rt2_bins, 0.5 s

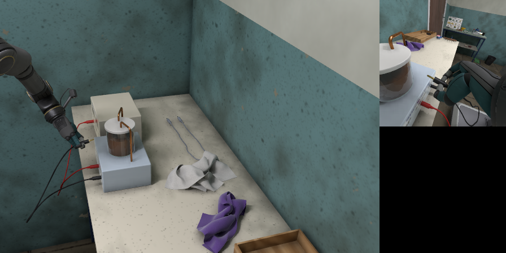R 435 154 131, 56 -3 -83, -6 -100 0, 2, tips 15 28 90, 16 48 92, 5 38 53. Base. Camera 390 -972 836, 29 82 -50, 95 -31 4

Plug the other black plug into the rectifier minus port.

0 128 129 128 128 128 128 254 128 128 128 128 128 128 128 128 128 139 229 128
